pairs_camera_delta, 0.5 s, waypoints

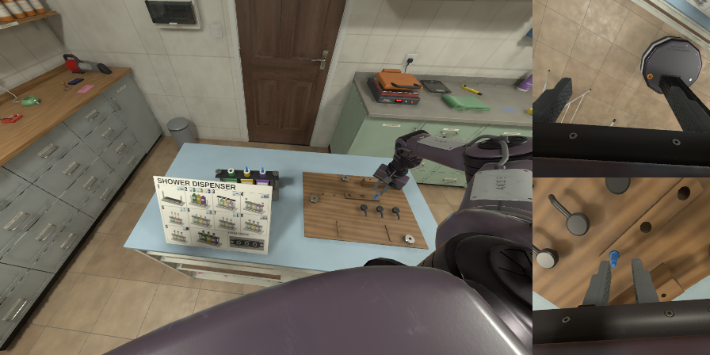R 511 56 806, -1 62 79, -72 -55 43, 24. L -542 150 257, 0 62 79, 95 -24 18, 110. Base. Head -17 52. Camera 753, 0 -61 -79

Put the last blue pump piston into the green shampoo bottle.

R: position x=+17 y=+4 z=+2 rotation rx=+0.4 ry=-2.0 rz=-3.1 | L: position x=+0 y=+0 z=+0 rotation rx=+0.0 ry=+0.1 rz=-0.1 | base forward=+0 left=+0 turn_left=+0.0 | head pan=+0.2 tilt=+0.0
